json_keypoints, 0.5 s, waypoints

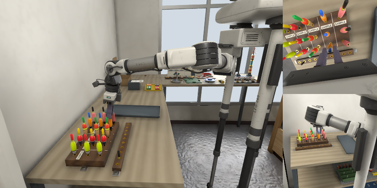R 827 169 121, 17 -1 -99, -5 -100 0, 21. Base. Camera 657 866 457, 2 -95 -32, -100 -2 -2
{"arm": {"points": [806.8, 170.0, 238.7, 828.3, 189.7, 120.6, 826.4, 149.1, 120.4]}, "base": [0.0, 0.0, 0.000]}

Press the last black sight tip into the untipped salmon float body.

{"arm": {"points": [793.8, 204.7, 281.5, 815.3, 224.4, 163.4, 813.3, 183.9, 163.2]}, "base": [0.1, 0.0, 0.000]}
